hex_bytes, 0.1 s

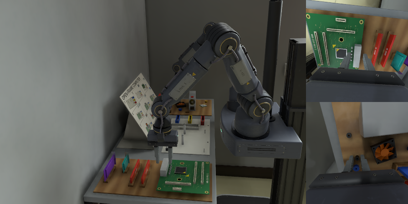R 143 665 1811, 0 100 0, -17 0 -99, 22. L 12 603 968, 1 100 0, -98 1 18, 38. Base. Camera 679, -2 35 94, 100 5 0

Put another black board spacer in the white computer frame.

8047FE8038017F4800CD8800800800800800800A79800800800
